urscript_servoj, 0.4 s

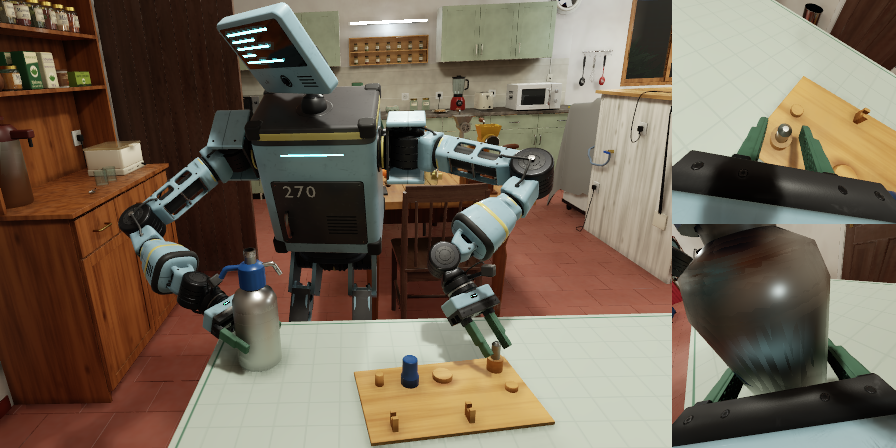R joints 68 46 -78 100 131 -12 101, 502 -61 64, 37 88 -30, 92 -39 0, 96. L joints 104 65 -118 117 -161 77 117, 493 437 61, 56 49 -66, 65 -76 -2, 44. Torso joints 441. Base. Camera 1352 264 610, -94 -16 -31, -16 99 -4
servoj([1.1942, 0.7978, -1.3699, 1.7391, 2.2950, -0.2013, 1.7667]) # right
rq_move(33) # right
servoj([1.8196, 1.1399, -2.0532, 2.0418, -2.8014, 1.3524, 2.0375]) # left
rq_move(153) # left
set_torso([0.441])
set_base([0.000, 0.000, 0.0000])

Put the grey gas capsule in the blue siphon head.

servoj([1.1963, 0.7977, -1.3723, 1.7396, 2.2945, -0.2006, 1.7688]) # right
rq_move(70) # right
rq_move(255) # left
set_base([0.000, 0.000, -0.0001])
